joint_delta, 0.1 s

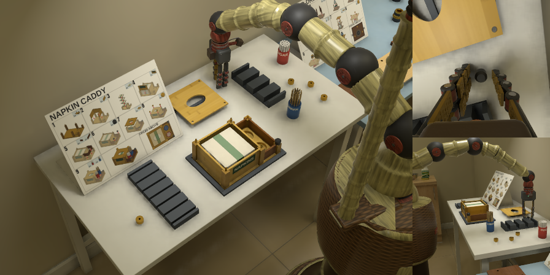R joints -16 66 8 52 0 53 -76, 802 215 23, 1 0 -100, 100 3 1, 39. Torso joints 287. Base. Camera -621 863 1447, 61 -25 -75, -38 -92 0

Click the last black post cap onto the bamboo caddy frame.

R500500500500500502500461 B500500500
